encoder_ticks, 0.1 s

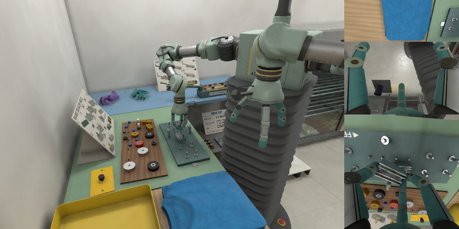R joints 66 78 -104 137 -146 82 -171, 266 -351 103, 0 0 -100, 84 55 0, 38, tips 0 -60 146, 7 8 149, -8 8 147. L joints 100 33 -84 113 -119 120 -50, 436 122 360, 0 0 -100, 0 -100 0, 142, tips 0 82 147, 71 -41 147, -71 -41 147. Torso joints 497. Base. Camera 971 299 674, -63 -63 -46, -69 72 -4
2804,2940,863,3605,385,2982,98,38,0,-60,146,7,8,149,-8,8,147,3181,2422,1089,3328,693,3409,1481,142,0,82,147,71,-41,147,-71,-41,147,497,0,0,2048

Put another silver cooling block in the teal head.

2931,2882,688,3625,356,2950,70,24,0,-35,145,4,-6,144,-4,-7,142,3180,2423,1089,3329,693,3408,1481,142,0,82,147,71,-41,147,-71,-41,147,498,0,0,2048
